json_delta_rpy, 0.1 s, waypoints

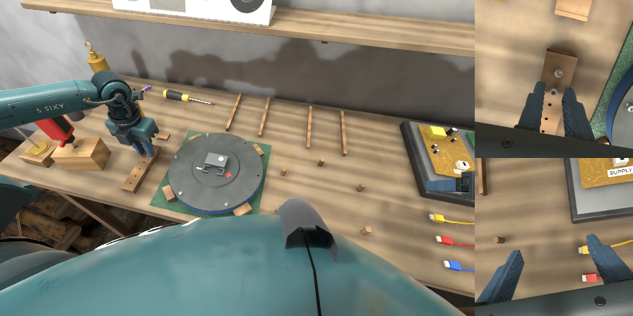R 412 -364 133, 49 4 -87, 9 -100 0, 76. L 409 367 39, -1 0 -100, -1 -100 0, 22. Base. Head 14 53. Camera 101 18 515, 58 15 -80, 24 -97 0

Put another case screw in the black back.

{"right": {"rotation": {"roll": 0.0, "pitch": 0.0, "yaw": -0.7}}, "left": {"position": {"x": 0.0, "y": 0.0, "z": -5.0}, "rotation": {"roll": -0.1, "pitch": -0.1, "yaw": 0.1}}, "base": {"forward": -0.4, "left": 0.0, "turn_left": 0.0}}
